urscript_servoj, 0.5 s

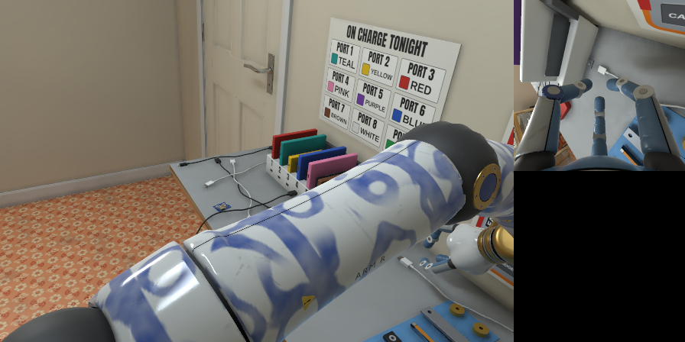R joints -8 73 -11 55 66 61 67, 702 206 860, 12 69 -71, -13 -70 -70, 26, tips 0 -21 147, 18 10 147, -18 11 146. Torso joints 576. Base. Camera 90 -160 1367, 42 78 -47, 89 -45 4
servoj([-0.1364, 1.2676, -0.1851, 0.9549, 1.1497, 1.0571, 1.1695])
rq_move(209)
set_thumb([0.000, -0.021, 0.147])
set_index([0.018, 0.010, 0.147])
set_middle([-0.018, 0.011, 0.146])
set_torso([0.576])
set_base([0.000, 0.000, 0.0000])

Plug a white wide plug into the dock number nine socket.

servoj([-0.1390, 1.3118, -0.1715, 0.9185, 1.1640, 1.0263, 1.1682])
set_thumb([0.000, -0.021, 0.146])
set_index([0.019, 0.010, 0.146])
